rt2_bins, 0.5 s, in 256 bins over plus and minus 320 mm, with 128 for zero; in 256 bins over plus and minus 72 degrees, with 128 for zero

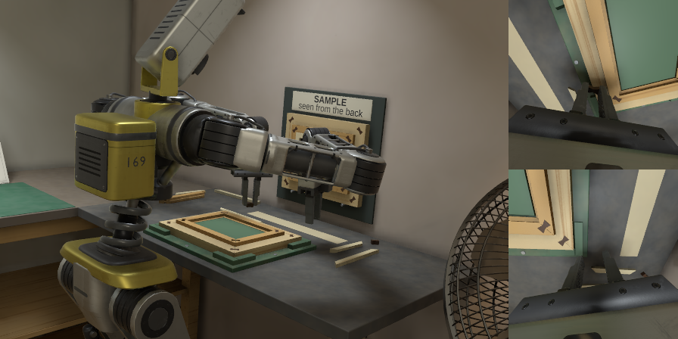R 445 -146 940, 6 0 -100, 96 29 6, 34. L 398 48 947, 0 0 -100, -87 49 0, 19. Base. Camera -720 -1091 1339, 69 70 -19, 72 -69 7

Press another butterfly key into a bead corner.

0 175 103 128 137 124 58 175 87 95 128 128 128 113 255 128 128 128
